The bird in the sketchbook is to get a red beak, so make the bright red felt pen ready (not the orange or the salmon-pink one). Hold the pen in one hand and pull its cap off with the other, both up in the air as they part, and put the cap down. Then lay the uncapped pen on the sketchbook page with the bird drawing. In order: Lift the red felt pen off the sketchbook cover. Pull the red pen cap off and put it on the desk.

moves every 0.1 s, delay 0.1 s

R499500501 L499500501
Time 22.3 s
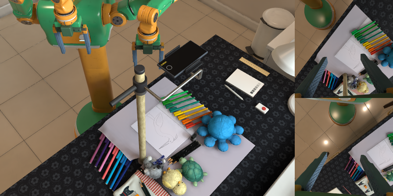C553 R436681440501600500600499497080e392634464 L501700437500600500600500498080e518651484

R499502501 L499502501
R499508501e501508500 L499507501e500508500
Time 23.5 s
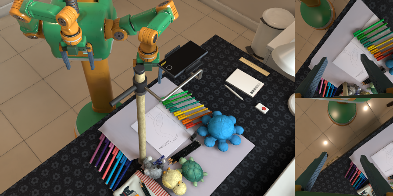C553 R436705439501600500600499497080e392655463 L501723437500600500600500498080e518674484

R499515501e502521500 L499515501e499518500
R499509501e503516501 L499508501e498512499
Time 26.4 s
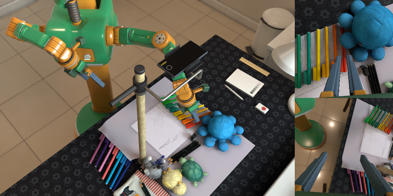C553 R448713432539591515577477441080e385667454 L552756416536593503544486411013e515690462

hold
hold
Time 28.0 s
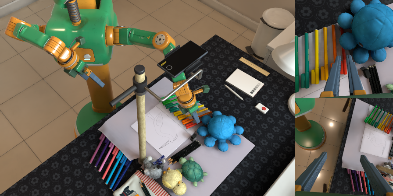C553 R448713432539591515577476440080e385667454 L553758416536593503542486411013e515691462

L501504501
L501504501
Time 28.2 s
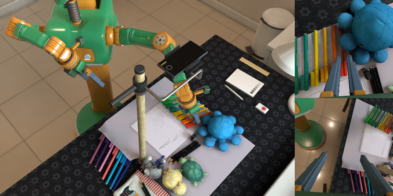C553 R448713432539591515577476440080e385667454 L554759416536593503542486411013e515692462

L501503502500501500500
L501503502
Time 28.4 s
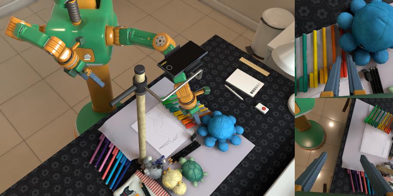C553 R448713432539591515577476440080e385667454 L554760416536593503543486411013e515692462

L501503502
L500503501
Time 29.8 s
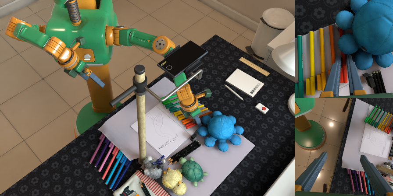C553 R448714432539591515577477440080e385667454 L556764416536593503542486410013e515694461

hold
L499500502500500500487
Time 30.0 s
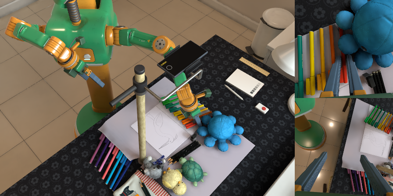C553 R448713432539591515577476440080e385667454 L556764416536593503542486410013e515694461

hold
hold
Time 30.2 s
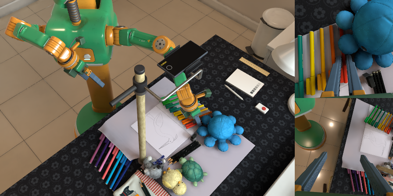C553 R448713432539591515577476440080e385667454 L556764416536593503542486410008e515694461

L499500501
R499500501500500500460
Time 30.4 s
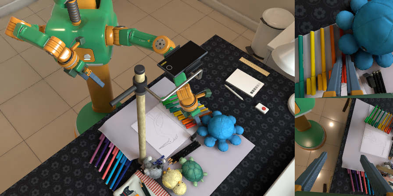C553 R448713432539591515577476440080e385667454 L556764416536593503542486410008e515694461

R500500500501502499460 L494497499
R503501499502504497470 L488494497
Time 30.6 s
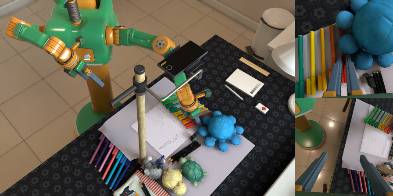C553 R448713432539591515576476440057e385667454 L555764416536593503542486410008e515694461

R505502497503507495500 L481488494
R506503496504510494500 L475480493500502501500
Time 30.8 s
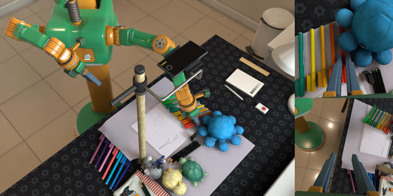C553 R449714431542589515573476437038e384668453 L552762415537593503542486410008e514692460

R509504495506512493500 L469474495499504502500
R511504493506514491500 L465470497499506502500
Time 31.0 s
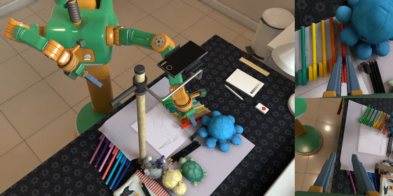C553 R451714430546587515569475432038e383668453 L548759413536593502541486410008e514690460

R512504492506515491500 L462471500500508503500
R513504492507516491500 L460474502500510504500
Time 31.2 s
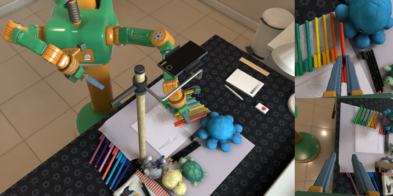C553 R453715428553584514560475424038e382669452 L541752412535594499537485408008e514686463

R514505492507516491500 L457477503500510504500
R514505492506515491500 L455479504500510504500
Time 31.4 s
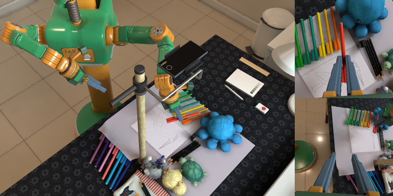C553 R456716426560579512548476416038e380670451 L532746412533594496530486406008e513683465

R514506491506515490500 L455481505500511505500
R515506490506516490500 L454482505500511505500
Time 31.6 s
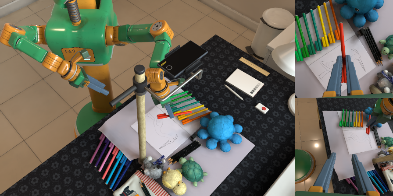C553 R460718424566574509537478410038e379671450 L523742412531595494523486404008e512680466

R516507490507516491500 L453484505500511505500
R517508491507515491500 L453486505500511505500
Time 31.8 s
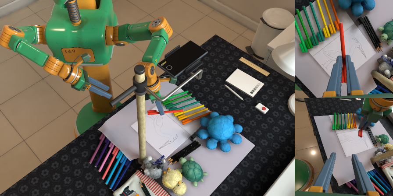C553 R464720421574568503521481404038e379673448 L510737413526596490514486402008e510676467

R516508492506513492500 L458488504500510504500
R515507493504512493500 L464490504500509504500
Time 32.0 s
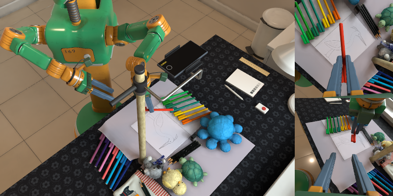C553 R467721419577564499512485402038e379674448 L503735413523597488508486401008e509675467

R512506494503509494500 L472493503500507504500
R508505497502506496500 L480495503500505503500
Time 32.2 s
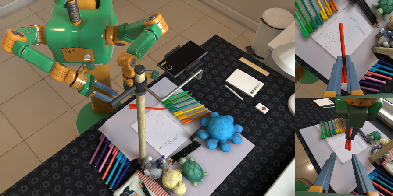C553 R471723417580559494501489401038e381676446 L493732414520597486500486401008e507672467

R504503499501503498500 L488497502
hold
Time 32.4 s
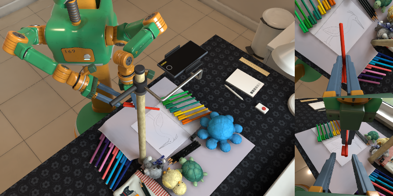C553 R473724416582557492497490401038e382677446 L490731414518597486498486401008e506672466

hold
R499499501
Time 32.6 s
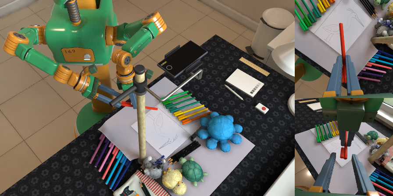C553 R473724416582557492497490401038e382677446 L489731414517598486498486401008e506672466

hold
hold
R506504500502501499500
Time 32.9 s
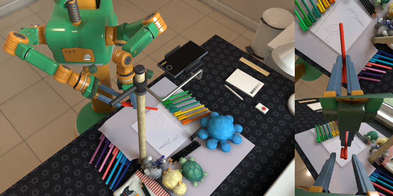C553 R473724416582557492497490401038e382677446 L489731414517597486498486401008e506672466

R512508499503501498500
R514510499503500498500
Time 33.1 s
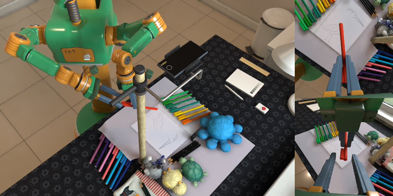C553 R475725416582557492496493400038e383678446 L489731414517597486498486401008e506672466

R513509500502500499494
R510507500
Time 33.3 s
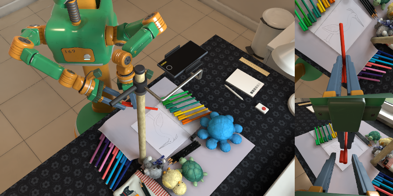C553 R479728415583556494496495400038e386681444 L489731414517597486498486401008e506672466

R507504501
R503502501
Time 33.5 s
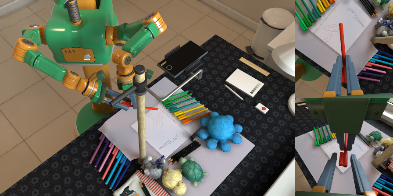C553 R481729415583556494496495400032e389683444 L489731414517597486498486401008e506672466

hold
hold
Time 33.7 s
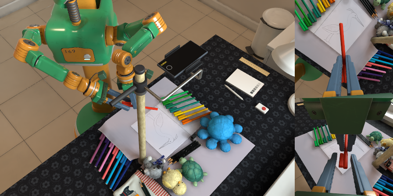C553 R482730415583556494496495400032e389683444 L489731414517597486498486401008e506672466

R499499501500500500468
hold
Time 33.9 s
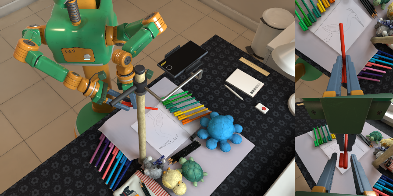C553 R481730415583556494496495400031e389683444 L489731414517597486498486401008e506672466

hold
hold
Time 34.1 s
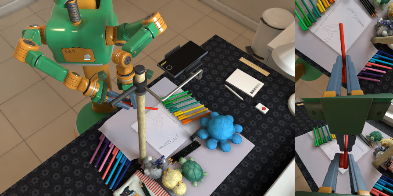C553 R482730415583556494496495400019e389683444 L489731414517597486498486401008e506672466

R498500501
R497500501 L501500501
R495499501 L503500501
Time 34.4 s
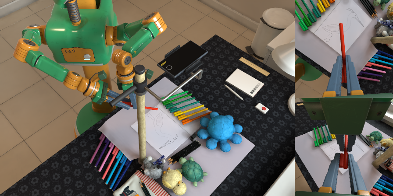C553 R481730415583556494496495400019e389683444 L489731414517597486498486401008e506672466

R491499501 L507501500
R490498502 L508501500
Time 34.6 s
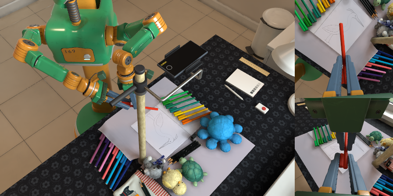C553 R480729415583556494496495400019e387682443 L490731414517598486498486401008e507672467

R489498502 L509501501
R489498502 L509501501
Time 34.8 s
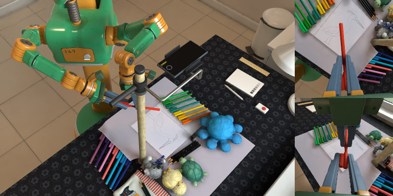C553 R479729415583556494496495400019e386682443 L492732414517598486498486401008e507673467

R491498502 L508501501
R493499501 L505500501
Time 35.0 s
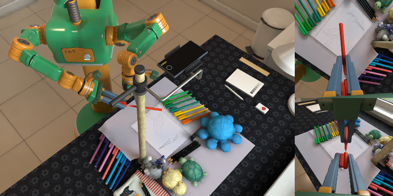C553 R476729415583556494496495400019e384681443 L494732414517598486498486401008e508673467

R496500501 L502500501
hold
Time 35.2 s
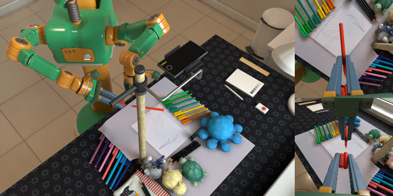C553 R475729415583556494496495400019e383681444 L496732414517598486498486401008e509674468

hold
hold
R489504495500501499500e493504498 L503503500500503499500
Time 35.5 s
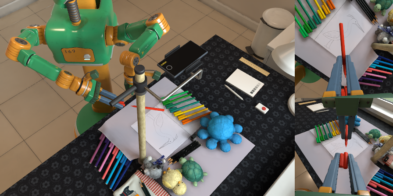C553 R475729415583556494496495400019e383681444 L496732414517597486498486401008e509674468

R479510488500502497500e483510495 L507507499501507497500
R470516483501503497500 L509510498501510496500
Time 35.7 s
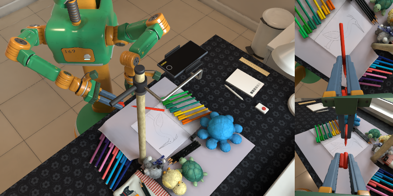C553 R472730414583555493495495400019e379683443 L497733414518597486494487401008e510675468

R465519479501504497500 L511513497501511495500
R464521478500504497500 L512515497502512495500
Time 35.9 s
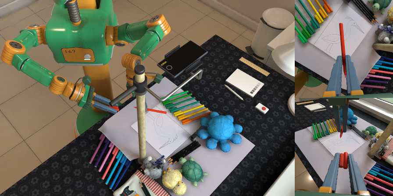C553 R467733411584553492493496400019e376685442 L499735413519597486488488401008e510676468

R464522478500504497500 L512516497502512495500
R464523478501505497500 L512518497501512495500
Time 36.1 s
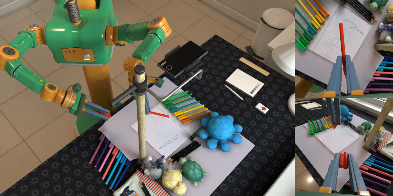C553 R459737405586550489490496401019e369691441 L502739412521597486479490403008e511677467

R465524478501505497500 L512519498501513494500
R466526479500505497500 L511522498501512494500
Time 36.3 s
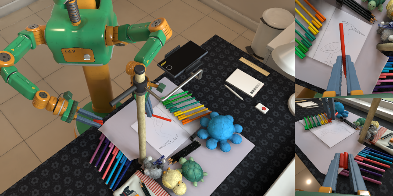C553 R449744399587548486485498401019e361700441 L505744411524596484467493406008e513680467

R469528480500505497500 L510525498501512495500
R474528484501504497500 L507525498502510496500
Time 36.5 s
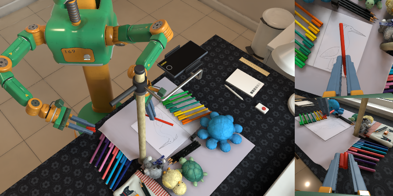C553 R443748395587546484483498402019e359704441 L507748411526595484460495408008e513681466

R481526488501503497500 L505524499501508497500
R488520493 L502519500500506498500
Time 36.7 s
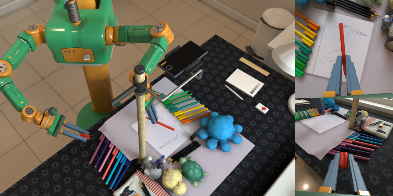C553 R436756391588543481479500402019e358713442 L510755410528594483451499413008e514684464

R494514497500502499500 L500512501500503499500
R498507500 L500505502
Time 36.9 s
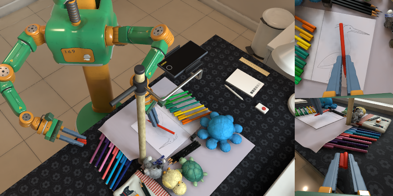C553 R434761389588542480478500402019e358716443 L510759410529594482448500415008e514685464

R500502501
hold
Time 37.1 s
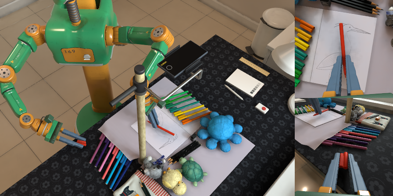C553 R434762389588542479477500403019e358717443 L510760410529594482448500415008e514685464

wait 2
L499500501
hold
R500498501
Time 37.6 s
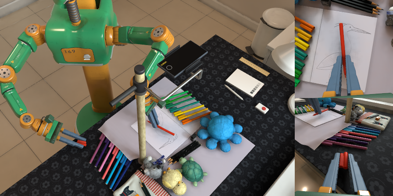C553 R434762389588542479477500403019e358717443 L510760410529594482448500415008e514685464

hold
hold
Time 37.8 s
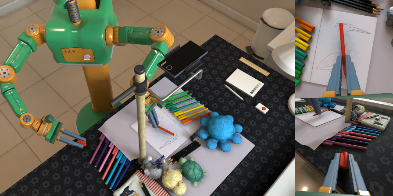C553 R434761389588542479477500403019e358716442 L510760410529594482448500415008e514685464

hold
R499501501
R499503501
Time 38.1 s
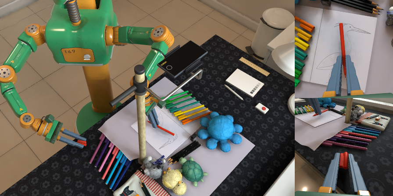C553 R434762389588542479477500403019e359717442 L510760410529594482448500415008e514685464

R499505501
R499505501
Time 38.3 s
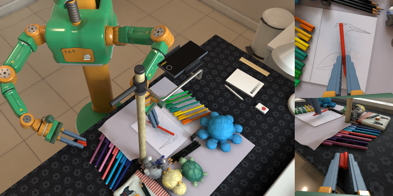C553 R434762389588542480477501403019e359717442 L510760410529594482448500415008e514685464

R499505502
R499505502
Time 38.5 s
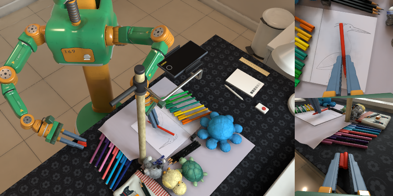C553 R434763389588542480477500403019e359718443 L510760410529594482448500415008e514685464

R499499501
hold
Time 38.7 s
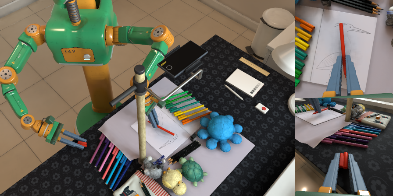C553 R434764389589541479477500403019e359719443 L510760410529594482448500415008e514685464

hold
hold
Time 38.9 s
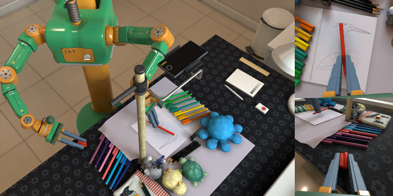C553 R434764389588542480477501403019e359718443 L510760410529594482448500415008e514685464

hold
hold
hold
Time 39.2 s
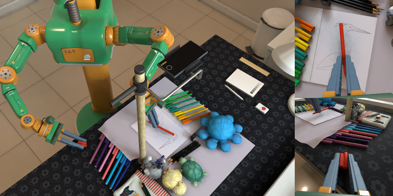C553 R434764389588542479477500403019e359718443 L510760410529594482448500415008e514685464

hold
hold
R500499501499500500525
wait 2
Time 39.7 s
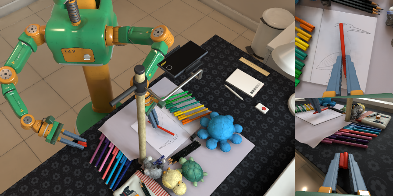C553 R434764389588542479477500403036e359718443 L510760410529594482448500415008e514685464

hold
R499498502 L499501501
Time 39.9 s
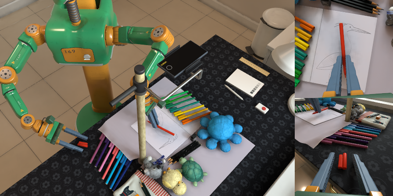C553 R434764389588542479477500403044e359718443 L510760410529594482448500415008e514685464

R499496502 L499503501
R499495501 L499504501
